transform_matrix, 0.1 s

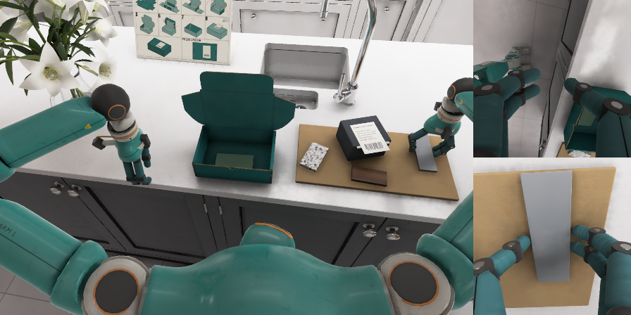R 522 -527 29, 1 -1 -100, -14 -99 1, 52, tips 0 -37 146, 12 33 147, -12 31 147. L 353 286 177, 0 -1 -100, 100 0 0, 30, tips 0 24 145, 12 -22 146, -12 -23 146. Base. Camera -99 15 824, 60 5 -80, 2 -100 -5
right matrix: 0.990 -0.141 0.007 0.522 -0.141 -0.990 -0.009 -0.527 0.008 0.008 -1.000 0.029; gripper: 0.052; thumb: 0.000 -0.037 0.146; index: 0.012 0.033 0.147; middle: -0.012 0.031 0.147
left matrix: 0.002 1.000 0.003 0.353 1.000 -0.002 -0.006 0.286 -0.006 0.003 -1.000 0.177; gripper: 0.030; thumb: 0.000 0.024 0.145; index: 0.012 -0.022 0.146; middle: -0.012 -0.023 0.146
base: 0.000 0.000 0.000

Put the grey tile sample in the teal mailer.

right matrix: 0.990 -0.141 0.000 0.521 -0.141 -0.990 -0.022 -0.530 0.004 0.022 -1.000 0.023; gripper: 0.036; thumb: 0.000 -0.030 0.145; index: 0.012 0.029 0.146; middle: -0.012 0.028 0.146
left matrix: 0.002 1.000 0.004 0.353 1.000 -0.002 -0.005 0.286 -0.005 0.004 -1.000 0.178; index: 0.012 -0.023 0.146
